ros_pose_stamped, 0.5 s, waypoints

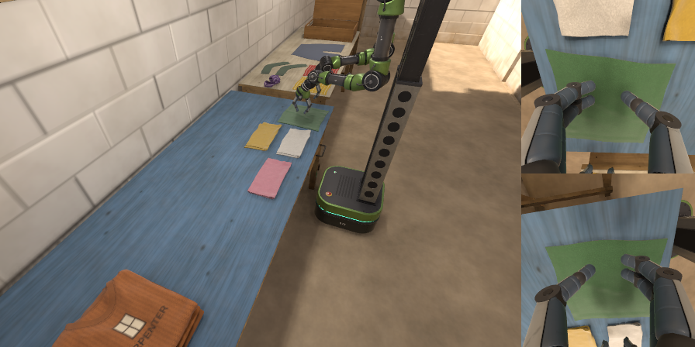R 417 -111 903, 0 0 -100, -100 4 0, 36, tips 0 -27 145, 12 26 147, -12 26 147. L 426 110 902, 0 0 -100, 100 -5 0, 36, tips 0 27 145, 12 -26 146, -12 -26 146. Base. Camera 77 1612 1725, 29 -69 -67, -93 -38 -2
right_pose: {position: {x: 0.4169, y: -0.1108, z: 0.9033}, orientation: {x: 0.693, y: -0.721, z: 0.001, w: 0.001}}
right_gripper: {position: 0.0359}
right_thumb: {thumb_x: 0.0000, thumb_y: -0.0270, thumb_z: 0.1454}
right_index: {index_x: 0.0115, index_y: 0.0263, index_z: 0.1465}
right_middle: {middle_x: -0.0115, middle_y: 0.0257, middle_z: 0.1468}
left_pose: {position: {x: 0.4265, y: 0.1096, z: 0.9024}, orientation: {x: -0.723, y: -0.691, z: 0.000, w: 0.001}}
left_gripper: {position: 0.0360}
left_thumb: {thumb_x: 0.0000, thumb_y: 0.0270, thumb_z: 0.1455}
left_index: {index_x: 0.0115, index_y: -0.0261, index_z: 0.1465}
left_middle: {middle_x: -0.0115, middle_y: -0.0261, middle_z: 0.1464}
base: {forward: 0.0000, left: 0.0000, turn_left: 0.000}

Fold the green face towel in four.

right_pose: {position: {x: 0.4248, y: -0.0997, z: 0.8184}, orientation: {x: 0.693, y: -0.721, z: 0.001, w: 0.000}}
right_gripper: {position: 0.0361}
right_thumb: {thumb_x: 0.0000, thumb_y: -0.0276, thumb_z: 0.1455}
right_index: {index_x: 0.0115, index_y: 0.0265, index_z: 0.1470}
right_middle: {middle_x: -0.0115, middle_y: 0.0261, middle_z: 0.1470}
left_pose: {position: {x: 0.4344, y: 0.1177, z: 0.8182}, orientation: {x: -0.723, y: -0.691, z: 0.000, w: 0.001}}
left_gripper: {position: 0.0363}
left_thumb: {thumb_x: 0.0000, thumb_y: 0.0278, thumb_z: 0.1453}
left_index: {index_x: 0.0115, index_y: -0.0263, index_z: 0.1464}
left_middle: {middle_x: -0.0115, middle_y: -0.0265, middle_z: 0.1463}
base: {forward: 0.0000, left: -0.0001, turn_left: 0.000}
